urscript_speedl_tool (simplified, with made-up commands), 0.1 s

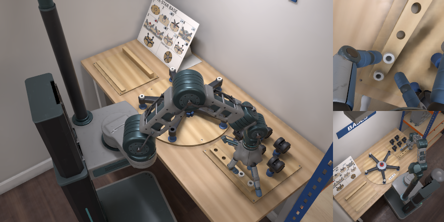R 290 1064 680, 1 100 0, 96 -1 29, 37, tips 0 -28 158, 124 0 138, 0 28 158, -124 0 138. Base. Camera 1130, -1 73 68, 100 1 0

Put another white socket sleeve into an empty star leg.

speedl(in_tool([0.002, 0.002, 0.079, 0.00, 0.00, 0.00]), a=5)
rq_move(195)
set_thumb([0.000, 0.000, 0.000])
set_index([0.000, 0.000, 0.000])
set_middle([0.000, 0.000, 0.000])
set_ring([0.000, 0.000, 0.000])
set_base([0.000, 0.000, 0.00])
